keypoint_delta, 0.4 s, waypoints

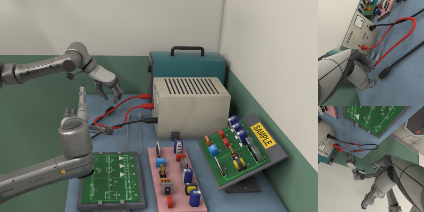R -215 498 1143, -4 -47 88, -31 84 44, 104, tips 9 -10 133, 25 112 135, 7 113 135, -11 113 131. L -170 662 1563, 18 92 34, -94 5 35, 29, tips 15 -28 134, 26 -73 135, 7 -73 135, -11 -44 71. Base. Camera 723, 2 40 91, 100 -4 0

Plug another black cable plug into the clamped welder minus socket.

R500500500i500500500r500500500 L494529484496500501504500497t500500500i500499500m500500499r500500500 B500500500
